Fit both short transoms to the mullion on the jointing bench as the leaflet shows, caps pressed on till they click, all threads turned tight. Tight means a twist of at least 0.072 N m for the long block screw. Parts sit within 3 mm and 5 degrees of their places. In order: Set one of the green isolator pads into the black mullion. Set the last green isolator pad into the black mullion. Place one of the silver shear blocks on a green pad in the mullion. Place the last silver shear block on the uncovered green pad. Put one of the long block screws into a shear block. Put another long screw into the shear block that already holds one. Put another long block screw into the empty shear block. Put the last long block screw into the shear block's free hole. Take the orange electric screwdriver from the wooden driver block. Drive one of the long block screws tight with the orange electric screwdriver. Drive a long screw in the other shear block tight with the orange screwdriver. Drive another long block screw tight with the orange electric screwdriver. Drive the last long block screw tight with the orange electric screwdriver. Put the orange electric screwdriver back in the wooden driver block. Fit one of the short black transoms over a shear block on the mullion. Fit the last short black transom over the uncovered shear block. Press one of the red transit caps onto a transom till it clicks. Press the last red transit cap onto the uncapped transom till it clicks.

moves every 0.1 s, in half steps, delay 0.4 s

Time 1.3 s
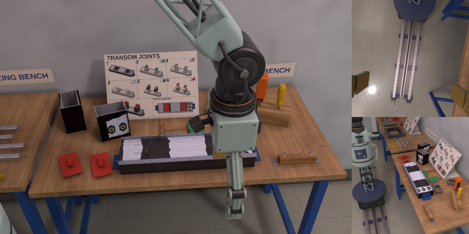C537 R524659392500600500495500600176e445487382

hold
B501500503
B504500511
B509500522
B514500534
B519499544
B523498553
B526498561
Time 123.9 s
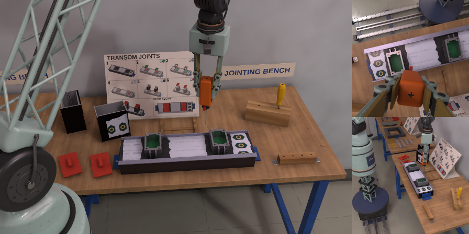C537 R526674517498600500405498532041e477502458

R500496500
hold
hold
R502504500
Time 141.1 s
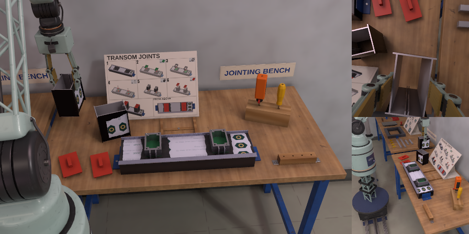C537 R380689563500600501400500507072e391511492

R600480462498552499500
R604498461497552497500
R604504461497552497500
R604506463499552496500
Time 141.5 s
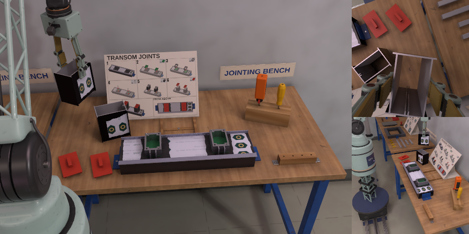C537 R393672559499600501411499546072e401499479

R604506461499552496500
R604506461498552499500
R604506461498552499500
R604506463497552497500
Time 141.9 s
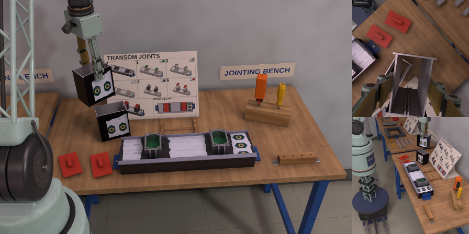C537 R415670551499600501436499577072e413495474

R604504461499552496500
R604506461499552496500
R604506461499552496500
R604506463497552497500
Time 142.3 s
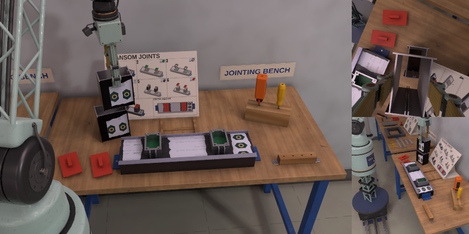C537 R438672542498600501471499596072e426494471

R604506463497552497500
R604506463499552496500
R604506461499552496500
R604506461499552496500
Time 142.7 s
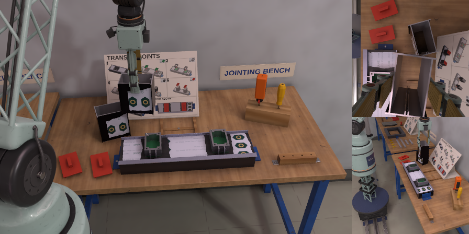C537 R460673534499600501511499599072e439493467

R604506463499552496500
R604506463499552496500
R604506463499552496500
R604508463499552496500
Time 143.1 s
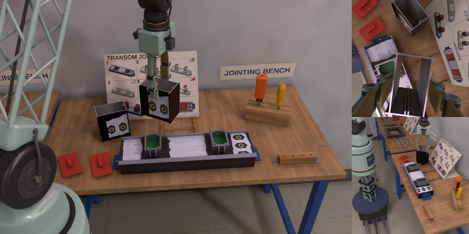C537 R485675525499600500553501585072e455495463

R604510463499552496500
R604516461499552496500
R600520464499552496500
R585530470499546496500
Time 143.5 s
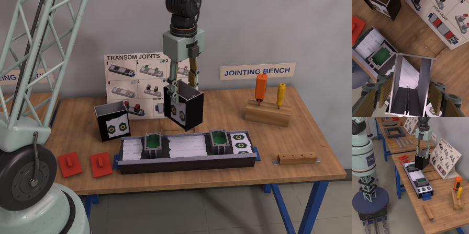C537 R505676518499600500579501561072e465497459

R566540477499538496500
R538538486499524496500
R514528497499510496500
R500512502
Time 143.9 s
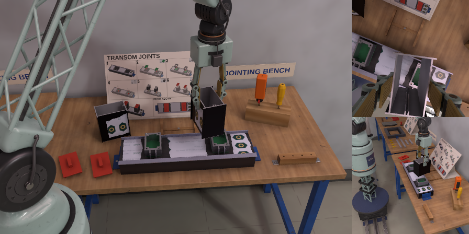C537 R527680509498600500597501525072e479502456

R499504502500500498500
hold
hold
hold
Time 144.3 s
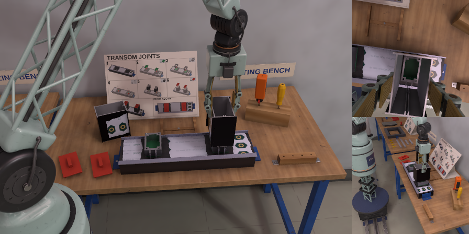C537 R536688506499600500600501505072e487507457

hold
R500500498
R501504496
R501508498
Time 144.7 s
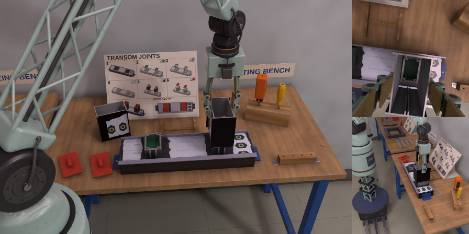C537 R536688506500600500600500505072e487508458

R500508500
R500508500
R500506500
R500508500
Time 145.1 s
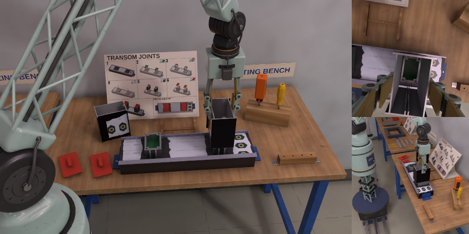C537 R536689506500600500600500505072e488508458

R500508500
R500508500
R498508500
R498508500
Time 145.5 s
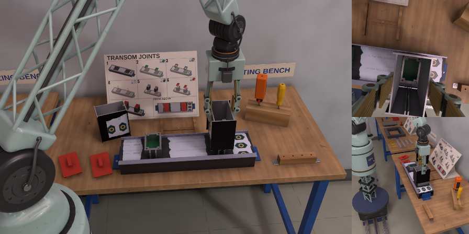C537 R536692506500600500600500505072e489509459

R500506500
R500506500
R500508500
R500508498
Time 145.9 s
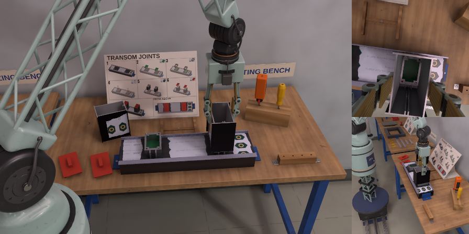C537 R536694506500600500600500505072e490511460

R500508500
R500506500
R500506500
R500506498
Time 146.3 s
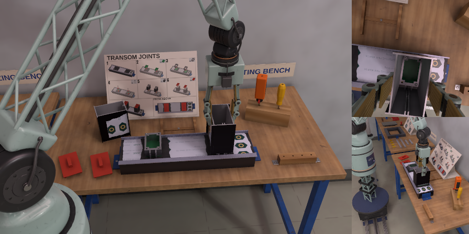C537 R536696506500600500600500505072e491512461

R500508500
hold
hold
hold
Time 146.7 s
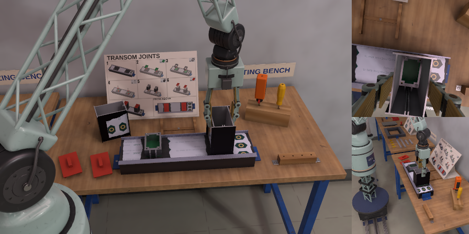C537 R536699506500600500600500505072e492514462

hold
R500500498500500500519
hold
hold
hold
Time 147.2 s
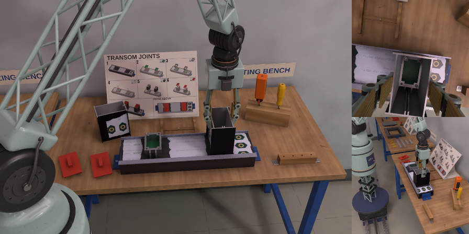C537 R536700506500600500600500505072e492514462

hold
hold
hold
hold
R500482500
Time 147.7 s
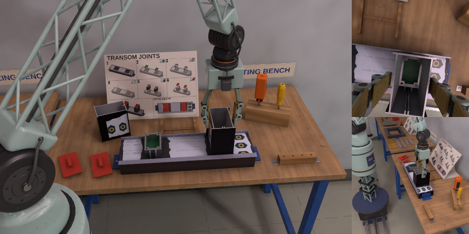C537 R536700506500600500600500505091e492514462

R500462500
R498440500
R499434502500498500506
R487452505500480500500
R473476509500458500500
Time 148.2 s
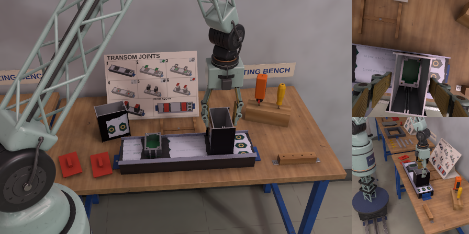C537 R536697506500600500600500505091e492514462

R464492513498444500500
R460492514499438502500
R453492518499432502500
R445496520500428502500
